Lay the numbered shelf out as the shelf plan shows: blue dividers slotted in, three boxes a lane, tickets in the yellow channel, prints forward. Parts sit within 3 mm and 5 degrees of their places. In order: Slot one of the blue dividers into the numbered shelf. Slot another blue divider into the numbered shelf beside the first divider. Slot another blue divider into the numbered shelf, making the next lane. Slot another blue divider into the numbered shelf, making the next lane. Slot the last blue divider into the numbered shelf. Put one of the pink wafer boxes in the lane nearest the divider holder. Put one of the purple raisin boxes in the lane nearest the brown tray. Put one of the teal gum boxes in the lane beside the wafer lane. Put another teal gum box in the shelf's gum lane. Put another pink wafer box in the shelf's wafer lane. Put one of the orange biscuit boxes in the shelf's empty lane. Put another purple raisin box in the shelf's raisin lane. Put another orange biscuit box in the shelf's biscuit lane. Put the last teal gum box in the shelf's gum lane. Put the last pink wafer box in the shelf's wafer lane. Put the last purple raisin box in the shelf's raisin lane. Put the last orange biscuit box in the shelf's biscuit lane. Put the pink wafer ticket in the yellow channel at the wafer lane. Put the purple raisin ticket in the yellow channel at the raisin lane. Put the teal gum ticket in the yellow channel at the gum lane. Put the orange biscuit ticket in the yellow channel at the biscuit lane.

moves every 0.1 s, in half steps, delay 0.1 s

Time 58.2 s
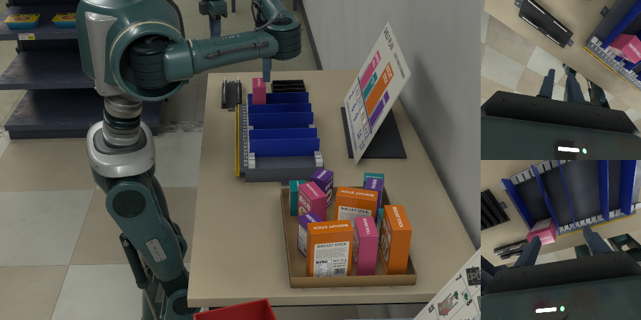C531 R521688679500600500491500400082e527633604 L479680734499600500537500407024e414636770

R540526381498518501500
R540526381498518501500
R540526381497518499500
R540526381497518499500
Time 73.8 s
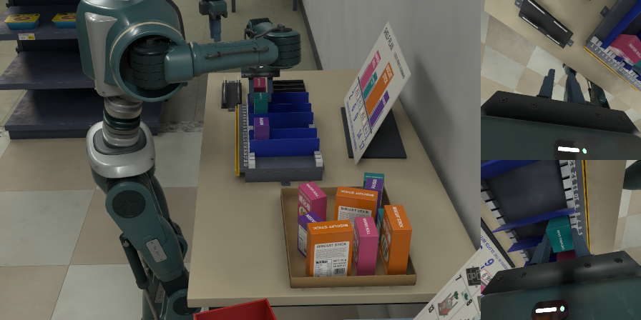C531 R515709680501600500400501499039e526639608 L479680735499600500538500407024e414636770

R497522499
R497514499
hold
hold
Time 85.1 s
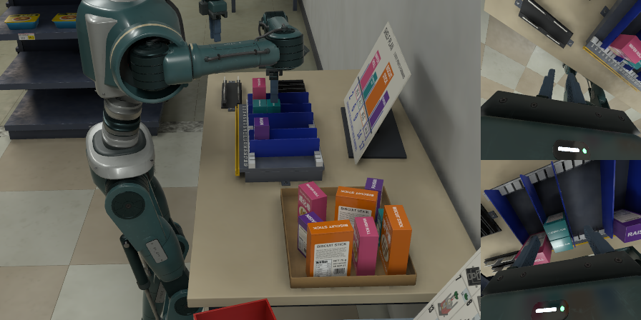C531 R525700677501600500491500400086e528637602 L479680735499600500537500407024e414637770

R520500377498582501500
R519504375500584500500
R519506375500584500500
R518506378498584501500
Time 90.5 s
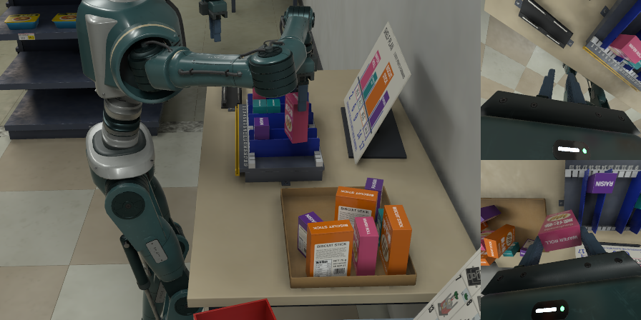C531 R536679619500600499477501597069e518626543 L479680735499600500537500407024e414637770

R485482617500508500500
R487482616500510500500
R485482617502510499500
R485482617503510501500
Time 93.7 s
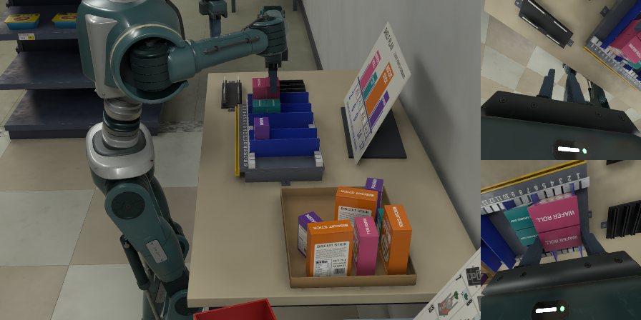C531 R524705698501600500499500600069e518638624 L479680735499600500538500407024e414637770

hold
R500500500500502500537
hold
R500500500500500500500
hold
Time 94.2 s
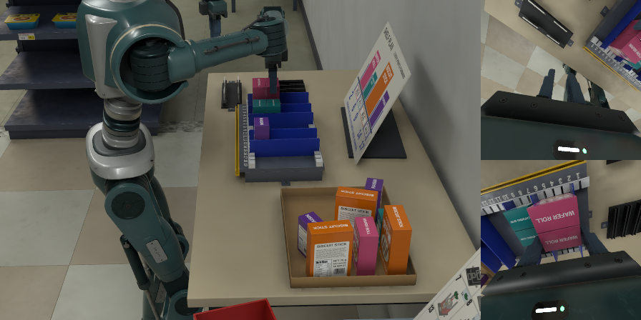C531 R524705698501600500499500600078e518638624 L479680735499600500538500407024e414637770

hold
hold
hold
hold
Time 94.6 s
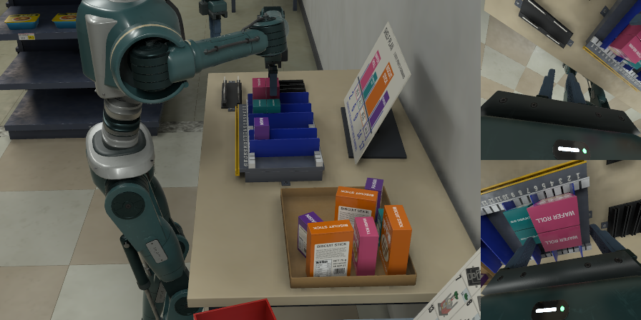C531 R524705698501600500499500600106e518638624 L479680735499600500538500407024e414637770

R500496500
R500480500
R501460497
R504434485500496500500
R509418467500492500500
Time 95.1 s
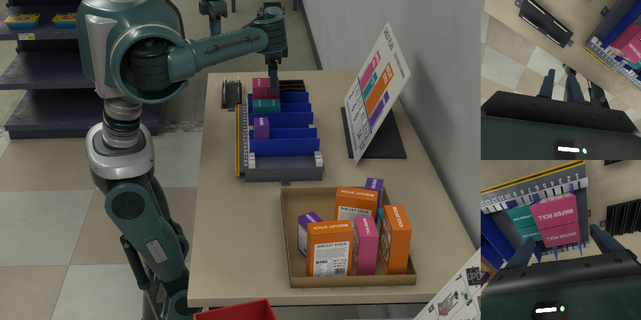C531 R524700698501600500499500600106e518635624 L479680735499600500538500407024e414637770

R520444433500484500500
R529480400498474501500e540476402
R533500385498472501500
R533506383498472501500
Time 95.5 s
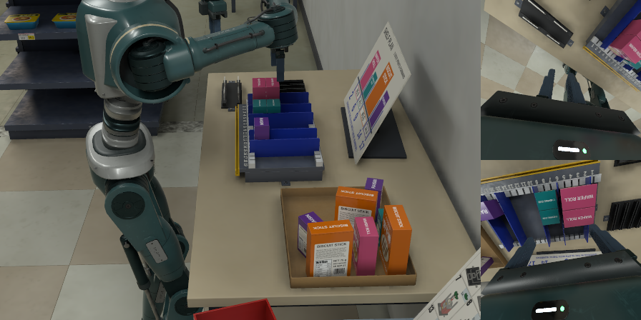C531 R528688684502600500487500599106e525627609 L479680735499600500538500407024e414637770

R532508384498470501500
R533508385498470501500
R533510383498472501500
R532510384498472501500
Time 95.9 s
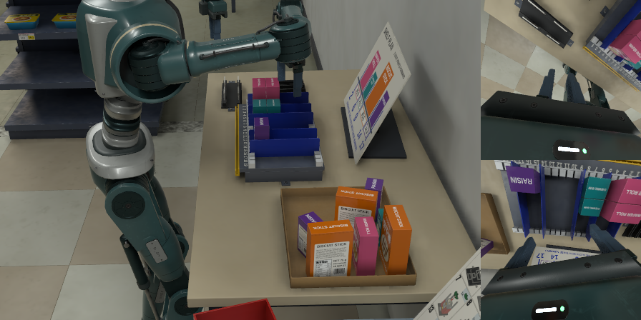C531 R535689659501600500465500594106e529627584 L479680735499600500538500407024e414637770

R533508385500470500500
R534506387500472500500
R535506384498472501500e469502402
R532508384498472501500e463502407
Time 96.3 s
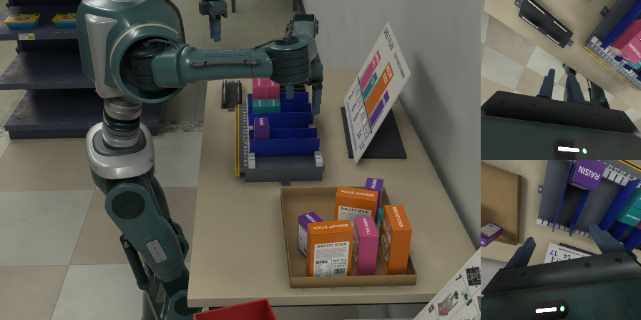C531 R543691633501600501446500584106e526629560 L479680735499600500538500407024e414637770

R533506385500472500500
R533506385498470501500
R533506385497470499500
R535508384499472498500
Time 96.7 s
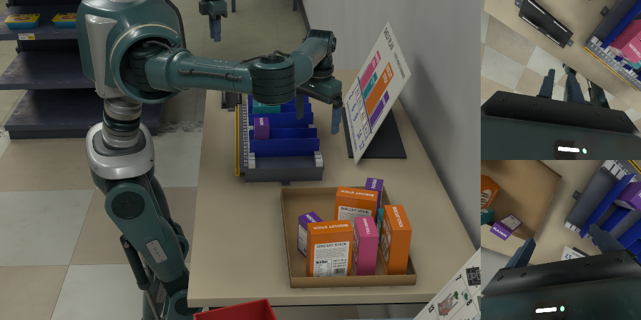C531 R550692608500600500429500570106e517631540 L479680735499600500538500407024e414637770

R535508384500472500500
R533506385498470501500e454504451
R534506387497470499500
R534506387499472498500
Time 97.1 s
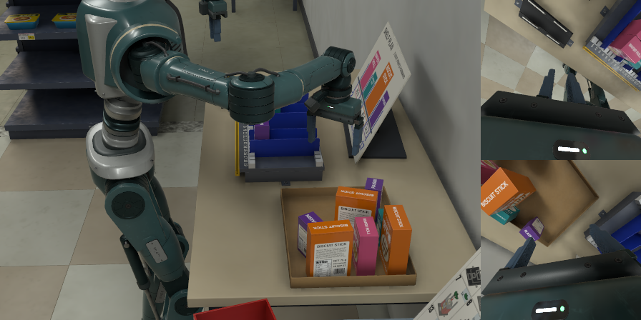C531 R557694582500600500415500553106e506633527 L479680734499600500538500407024e414637770

R534506390500472500500
R532504398500474500500
R525504423500480500500
R515504448499486498500
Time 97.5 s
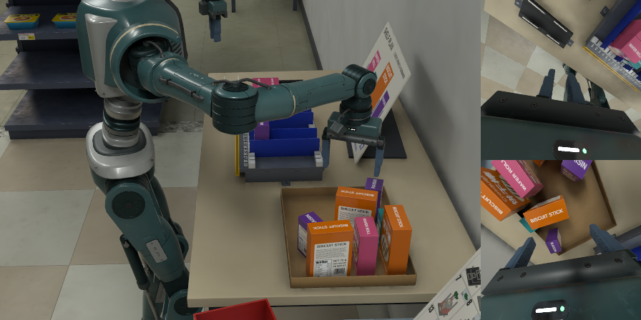C531 R564695558500600500406500534106e499635521 L479680734499600500538500407024e414637770

R506502474
hold
hold
hold
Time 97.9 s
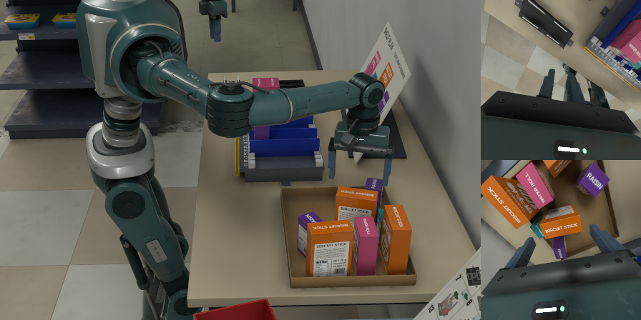C531 R566696551500600500404500528106e498636519 L479680735499600500538500407024e414637770

hold
hold
R501498502
hold
R501500502
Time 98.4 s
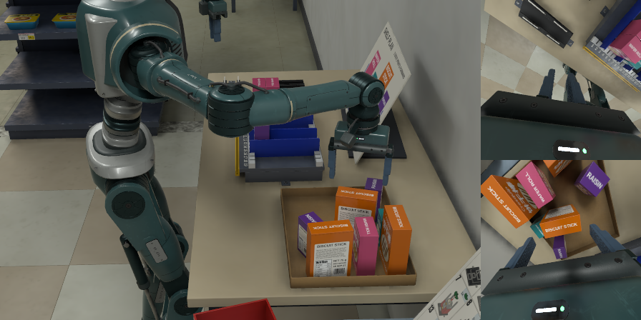C531 R566696551501600500404501528106e498635520 L479680735499600500538500407024e414637770

hold
hold
R498516497
R497532495
R498542497
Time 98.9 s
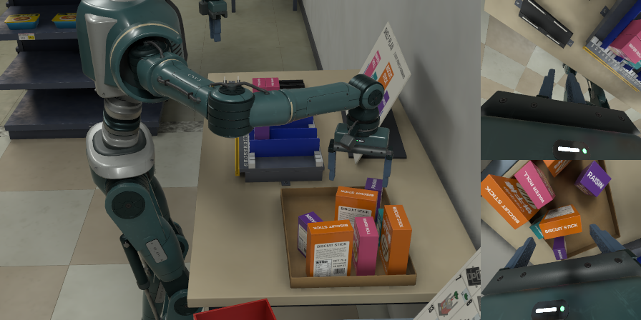C531 R566698551500600500404501528106e498636520 L479680735499600500537500407024e414637770

R500546500
R501542502
R500532500
R500516500
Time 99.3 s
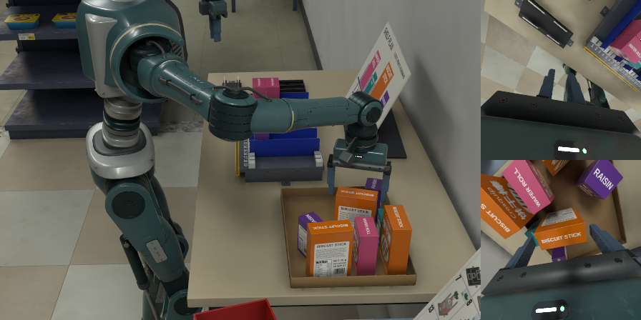C531 R566707551500600500404500528106e499638520 L479680735499600500537500407024e414637770

hold
R500500500
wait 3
R500500500499500503479
hold
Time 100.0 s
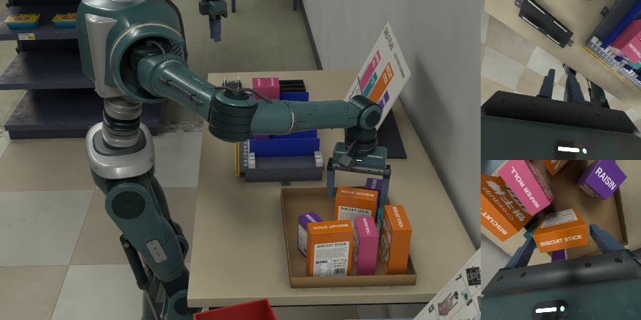C531 R566709550500600500404500528105e499639520 L479680735499600500538500407024e414637770

R500500500500500500500
hold
hold
hold
R500490500
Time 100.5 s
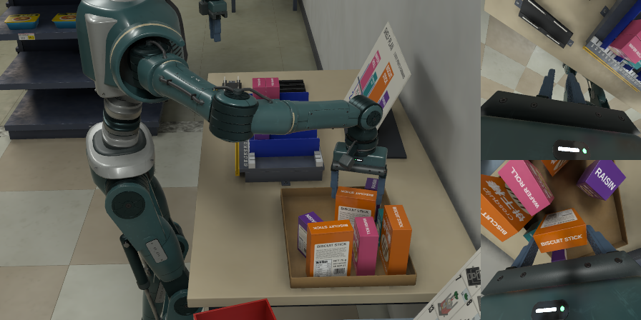C531 R566709550500600499404500528089e499639520 L479680735499600500538500407024e414637770

R499472503500498500500
R492452517500492500500e496482498 Le500502500
R481434542500480500500
R468432566500468500500
